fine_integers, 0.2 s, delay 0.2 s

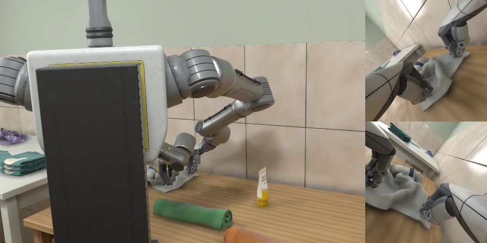R 744 -253 36, 12 13 -98, 67 72 17, 0, tips 18 49 133, 26 58 136, 6 48 132, -11 55 131. L 617 -156 36, 15 9 -99, -84 -51 -17, 0, tips 18 -49 132, 27 -58 137, 6 -49 133, -11 -55 132. Base. Camera -967 -155 592, 98 -4 -19, -5 -100 -5
74411,-25260,3566,11183,28550,2498,0,1830,4864,13325,2577,5768,13644,572,4821,13195,-1087,5528,13090,61665,-15589,3558,-26011,14715,-1252,0,1842,-4895,13249,2677,-5767,13670,562,-4895,13262,-1101,-5531,13152,0,0,0

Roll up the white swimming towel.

74563,-25115,3619,11189,28567,2443,0,1733,4223,13357,2581,5978,13570,570,6001,13549,-1187,6079,13190,61726,-15536,3530,-26011,14711,-1249,0,1691,-4135,13294,2681,-6153,13671,558,-6023,13534,-1101,-6081,13152,13,10,4
